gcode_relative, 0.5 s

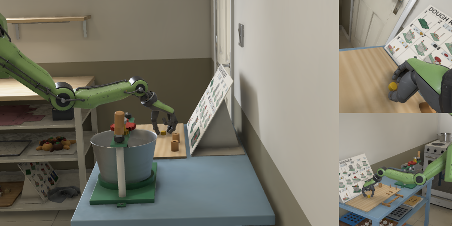R 697 -58 27, 0 0 -100, 97 24 0, 34, tips 15 22 124, 24 71 126, 6 72 126, -10 40 66. Base. Camera 375 -1943 571, 18 95 -24, 98 -19 -3

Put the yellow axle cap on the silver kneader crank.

G91 G1 X0.1 Y0.2 Z-0.6 A0.0 B0.0 C0.0 S23.8
M100 (thumb) 0.0 4.2 0.2
M100 (index) 0.0 -7.1 0.0
M100 (middle) 0.1 -6.2 0.2
